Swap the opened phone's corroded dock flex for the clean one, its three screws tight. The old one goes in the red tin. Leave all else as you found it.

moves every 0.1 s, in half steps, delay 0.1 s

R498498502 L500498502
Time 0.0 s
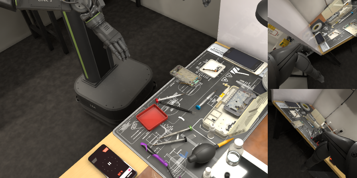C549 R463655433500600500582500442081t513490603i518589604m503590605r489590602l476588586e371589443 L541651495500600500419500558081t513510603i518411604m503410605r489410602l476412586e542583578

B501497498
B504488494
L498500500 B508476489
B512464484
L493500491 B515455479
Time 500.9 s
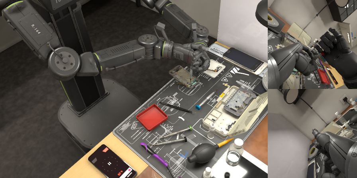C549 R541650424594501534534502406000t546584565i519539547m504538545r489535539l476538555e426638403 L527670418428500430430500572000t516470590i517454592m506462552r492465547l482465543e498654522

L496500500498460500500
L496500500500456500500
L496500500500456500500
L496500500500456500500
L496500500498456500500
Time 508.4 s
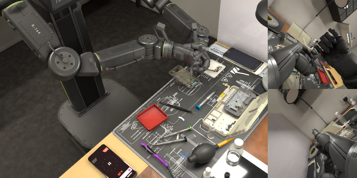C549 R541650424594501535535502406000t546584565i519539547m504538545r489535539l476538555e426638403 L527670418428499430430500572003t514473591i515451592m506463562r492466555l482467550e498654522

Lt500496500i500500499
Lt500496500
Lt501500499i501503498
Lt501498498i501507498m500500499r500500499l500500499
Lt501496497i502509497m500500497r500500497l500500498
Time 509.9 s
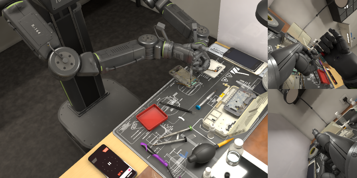C549 R541650424594501534534502406000t546584565i519539547m504538545r489535539l476538555e426638403 L527670418428499430430500572000t515470590i516455592m506463555r492466550l482467545e498654522

Lm500499498r500499499l500499499
hold
L496500500
L496502500
Lt500494497r499499499l500499499
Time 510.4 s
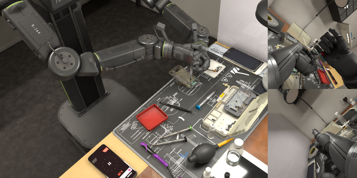C549 R541650424594501534534502406000t546584565i519539547m504538545r489535539l476538555e426638403 L527670418428499430430500572000t515470590i516455592m506462552r492465548l482466543e498654522

hold
hold
hold
hold
hold
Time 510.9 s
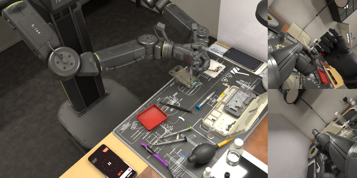C549 R541650424594501534534502406000t546584565i519539547m504538545r489535539l476538555e426638403 L527670418428499431431500572000t515470590i516455592m506462552r491464547l482465542e498654522

hold
hold
hold
hold
hold
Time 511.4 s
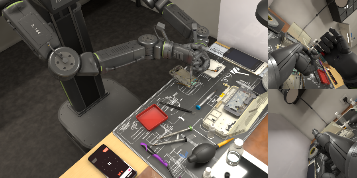C549 R541650424594501534534502406000t546584565i519539547m504538545r489535539l476538555e426638403 L527670418428499431431500572000t515470590i516455592m506462552r491464547l482465542e498654522

hold
hold
L496500500502486500500e490504515
L496500500502470500500
L494500501500460500500
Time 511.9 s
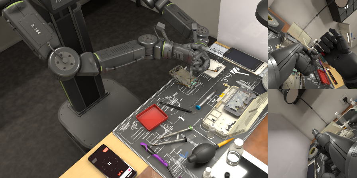C549 R541650424594501534534502406000t546584565i519539547m504538545r489535539l476538555e426638403 L527670418429499429429500571000t515470590i516455592m506462552r491464547l482465542e498654522

L494500501500456500500
L494502501500456500500
L494500501500456500500
L496500500500456500500
L496500500498456500500
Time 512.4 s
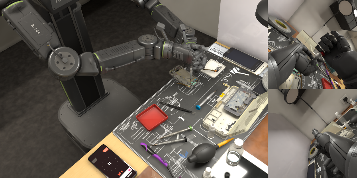C549 R541650424594501535535502406000t546584565i519539547m504538545r489535539l476538555e426638403 L528670417454500411411500546000t515470590i516455592m506462552r491464547l482465542e487659528

L496500500498454500500
L494500501498454500500
L494500501500454500500
L496500500500454500500
L496500500500454500500
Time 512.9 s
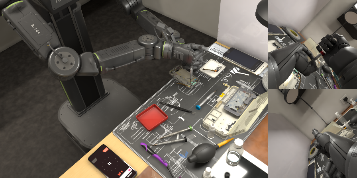C549 R541650424594501535535502406000t546584565i519539547m504538545r489535539l476538555e426638403 L528670417484499401401500516000t515470590i516455592m506462552r491464547l482465542e470664525

L496500500500458500500
L496502500500470500500
L498502500e451494457
L500500500e484498484
Le500500498
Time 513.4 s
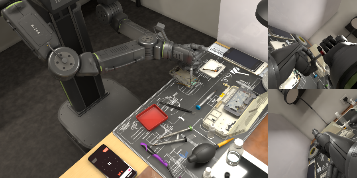C549 R541650424594501535535502406000t546584565i519539547m504538545r489535539l476538555e426638403 L529670417509499400400500491000t515470590i516455592m506462552r491464547l482465542e449664511

hold
hold
L498498500
hold
hold
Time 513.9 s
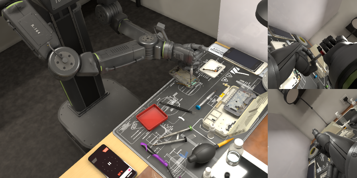C549 R541650424594501535535502406000t546584565i519539547m504538545r489535539l476538555e426638403 L529670417510500401401500490000t515471590i516455592m506462552r491464547l482465542e449664511

hold
hold
hold
hold
hold
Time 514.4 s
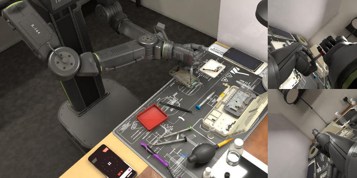C549 R541650424594501535535502406000t546584565i519539547m504538545r489535539l476538555e426638403 L529670417510499401401500490000t515470590i516455592m506462552r491464547l482465542e449664511

Lt500497499i501503499
Lt501500500i500501500
Lt500501500i500499500
Lt500502500i500498500
Lt500502500i500498500
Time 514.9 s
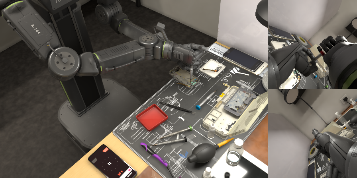C549 R541650424594501535535502406000t546584565i519539547m504538545r489535539l476538555e426638403 L529670418510499401401500490001t515472590i516454592m506462552r491464547l482465542e449664511

Lt500503500i500497500
Lt499509501i498489499m500501504r500500502l500501503
Lt499507501i498490499m500502506r500501503
Lt499503500m499501507r500501506l501502505
Li500498500m499500506l500501502
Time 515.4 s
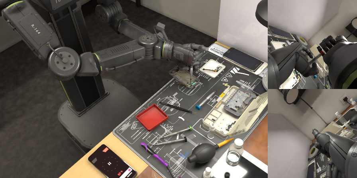C549 R541650424594501535535502406000t546584565i519539547m504538545r489535539l476538555e426638403 L529670417510499401401500490012t514479591i515445592m506463555r491465549l481466544e449664511

Ll501502503
Lm500500503r500500502l501501502
hold
Lr500500501l500500501
L499498508500502500500r500500501l500500501
L499494522500508500500
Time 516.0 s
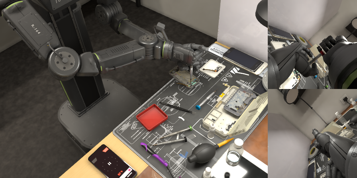C549 R541650424594501535535502406000t546584565i519539547m504538545r489535539l476538555e426638403 L529670417510499401401500490012t514478590i515443592m505463562r491466554l482468549e449664511

L502494532500516500500
L512496535500520500500r500501501l500499501
L527498527500520500500
L546498513500520500500
L558498497500520500500
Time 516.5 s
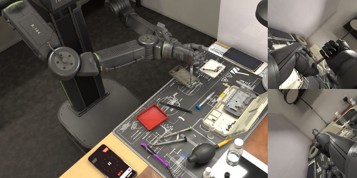C549 R541650424594501535535502406000t546584565i519539547m504538545r489535539l476538555e426638403 L531669423500499400400500500012t514478590i515443592m505463562r491466556l482467550e460665523

L560498483500520500500
L549498468500520500500
L529498452502520500500
L509498441502516500500
L495502438
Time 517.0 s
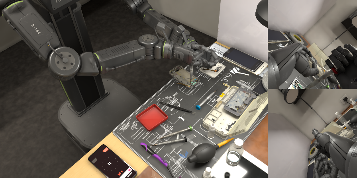C549 R541650424594501535534502406000t546584565i519539547m504538545r489535539l476538555e426638403 L541669418485499401401500515012t514478590i515443592m505463562r491467556l482467550e480662523

L488502449
L490502469
hold
hold
hold
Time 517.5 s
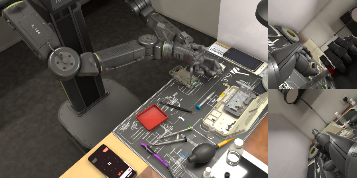C549 R541650424594501535535502406000t546584565i519539547m504538545r489535539l476538555e426638403 L540670409481500402402500519012t514478590i515443592m505463562r491467556l482467550e482661516

hold
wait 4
L490496503
L485496506
L487496508
L493498511
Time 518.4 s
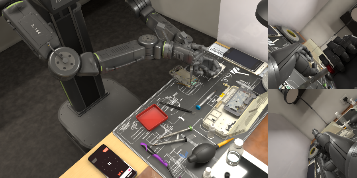C549 R541650424594501535535502406000t546584565i519539547m504538545r489535539l476538555e426638403 L539670409481500402402500519012t514478590i515443592m505463562r491467556l482467550e482661517

L497500512
L497500512
L497500512
L499500512
L499500512
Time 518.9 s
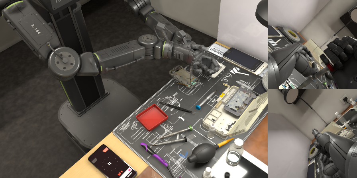C549 R541650424594501534534502406000t546584565i519539547m504538545r489535539l476538555e426638403 L539670412481500402402500519011t514477590i515443592m505463562r491467556l482467550e481662519

L500498514
L500498514
L499500512t501502501
L503500508
L506498501
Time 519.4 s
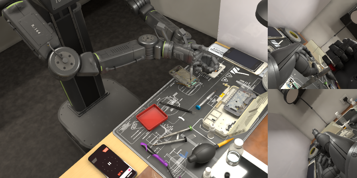C549 R541650424594501534534502406000t546584565i519539547m504538545r489535539l476538555e426638403 L539670414481500402402500519012t514477590i515443592m505463562r491467556l482467550e481662521

L507498489
L503496477t500499500
L499496470
L497496470
L496498480t499500500
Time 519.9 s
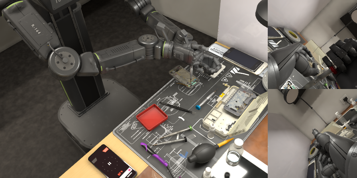C549 R541650424594501535535502406000t546584565i519539547m504538545r489535539l476538555e426638403 L540670411481500402402500519012t515478591i515443592m505463562r491467556l482467550e482661517

L497498490
hold
hold
hold
hold
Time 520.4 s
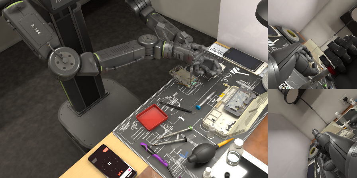C549 R541650424594501535535502406000t546584565i519539547m504538545r489535539l476538555e426638403 L540670409481500402402500519012t514478591i515443592m505463562r491467556l482467550e482661516

hold
R498498502 L492498501
L486498504
L487498508
L491498511
L497498512
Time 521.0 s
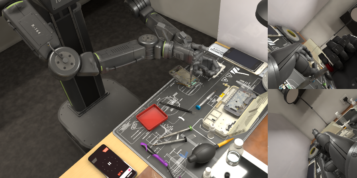C549 R541650425594501535535502406000t546584565i519539547m504538545r489535539l476538555e426638403 L539670410481500402402500519012t514478591i515443592m505463562r491467556l482467550e482662517

L499500512e505498511
L499500512
L499500512t500500499
L500498514
L500498514
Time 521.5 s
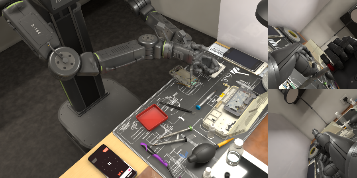C549 R541650425594501534534502406000t546584565i519539547m504538545r489535539l476538555e426638403 L539670412481500402402500519012t514477591i515443592m505463562r491467556l482467550e482661520

L500498514t500501500
L499500512
L503500508
L506500501
L505498489
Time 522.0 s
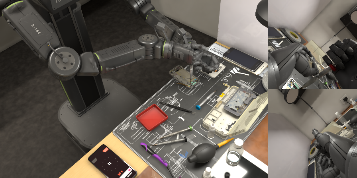C549 R541650425594501535535502406000t546584565i519539547m504538545r489535539l476538555e426638403 L539670415481500402402500519012t514478590i515443592m505463562r491467556l482467550e482661522

L501496478
L495496470
L493494471
L490496481
L487498491
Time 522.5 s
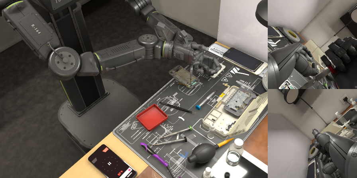C549 R541650425594501535535502406000t546584565i519539547m504538545r489535539l476538555e426638403 L540670411481500402402500519012t514478590i515443592m505463562r491467556l482467550e483661518

L490498503
L495500509
L497500512
L500500514
L500500514t500501501
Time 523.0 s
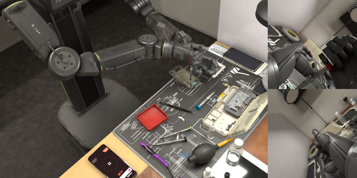C549 R541650425594501534534502406000t546584565i519539547m504538545r489535539l476538555e426638403 L539670411481500402402500519011t514477590i515443592m505463562r491467556l482467550e482661518

L499498512
L499498512
R498498500 L499498512
L500500514
L499500512t500501500
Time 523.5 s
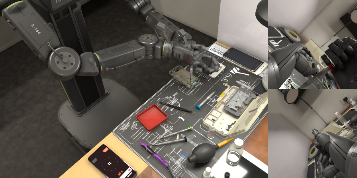C549 R541650425594501534534502406000t546584565i519539547m504538545r489535539l476538555e426638403 L539670413481500402402500519012t514478591i515443592m505463562r491467556l482467550e482661521

L503500508
L506498501
L507498489
L504496479
L499496470
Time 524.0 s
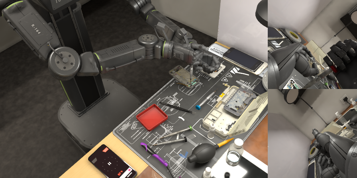C549 R541650425594501535535502406000t546584565i519539547m504538545r489535539l476538555e426638403 L540670414481500402402500519012t514478591i515443592m505463562r491467556l482467550e482661521

L497496470
L496498478
hold
hold
hold
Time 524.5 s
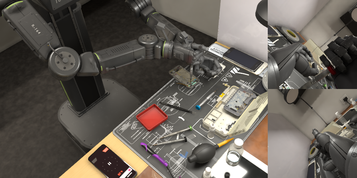C549 R541650425594501535535502406000t546584565i519539547m504538545r489535539l476538555e426638403 L540670409481500402402500519012t514478591i515443592m505463562r491467556l482467550e483661516

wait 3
L492498503
L487498506
L487498508
L493498509
L497500512
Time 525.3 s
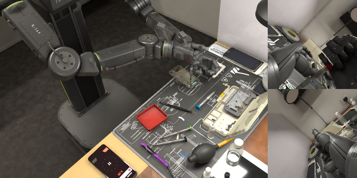C549 R541650425594501535535502406000t546584565i519539547m504538545r489535539l476538555e426638403 L539670410481500402402500519012t514478591i515443592m505463562r491467556l482467550e482661518

R498498500 L498500514
L498500514
L499498512
L499498512
L499498512
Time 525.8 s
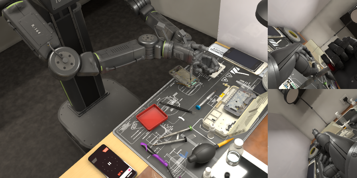C549 R541650425594501534534502406000t546584565i519539547m504538545r489535539l476538555e426638403 L539670413481500402402500519012t514478591i515443592m505463562r491467556l482467550e482661520

L500500514
L499500512t500501499
L503500508
L506498501
L507496489
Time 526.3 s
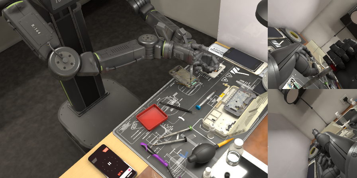C549 R541650425594501535534502406000t546584565i519539547m504538545r489535539l476538555e426638403 L539670415481500402402500519012t514478590i515443592m505463562r491467556l482467550e481661522

L503496477t500500501
L499496470
L497498470
L496498480
hold
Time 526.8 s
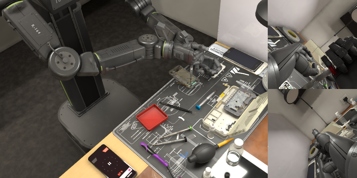C549 R541650425594501535535502406000t546584565i519539547m504538545r489535539l476538555e426638403 L540670410481500402402500519012t514478591i515443592m505463562r491467556l482467550e483661518

L498498496
hold
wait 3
L492498501
R498498500 L486498504
L487498506
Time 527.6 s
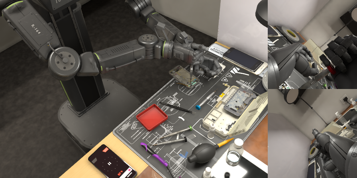C549 R541650425594501535535502406000t546584565i519539547m504538545r489535539l476538555e426638403 L540670409481500402402500519012t514478591i515443592m505463562r491467556l482467550e483661516

L491498509
L497498512
L500500514
L500500514
L499498512
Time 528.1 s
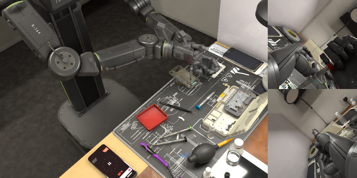C549 R541650425594501534534502406000t546584565i519539547m504538545r489535539l476538555e426638403 L539670411481500402402500519012t514478591i515443592m505463562r491467556l482467550e482661519

L499498512
L499498512
L500500514
L499500512
L503500508
